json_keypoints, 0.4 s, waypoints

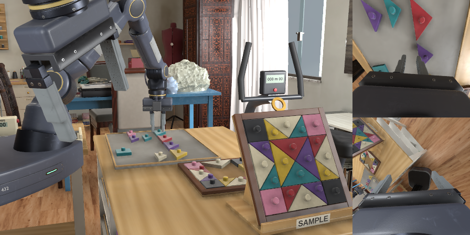R 603 -236 1125, 0 39 -92, 4 -92 -39, 110. L 170 604 881, 0 0 -100, 89 46 0, 28. Base. Camera 919 -591 1197, -48 86 -19, 87 49 -1
{"right": {"points": [602.9, -282.6, 1235.5, 600.0, -176.1, 1150.2, 605.3, -295.8, 1099.7]}, "left": {"points": [170.5, 603.5, 1000.5, 191.6, 614.7, 880.5, 148.9, 592.6, 880.6]}, "base": [0.0, 0.0, 0.000]}

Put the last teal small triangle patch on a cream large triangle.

{"right": {"points": [602.8, -282.6, 1235.5, 599.9, -176.1, 1150.3, 605.2, -295.8, 1099.7]}, "left": {"points": [79.6, 668.1, 989.0, 98.1, 682.8, 868.9, 60.2, 653.3, 869.1]}, "base": [0.1, 0.0, -0.001]}
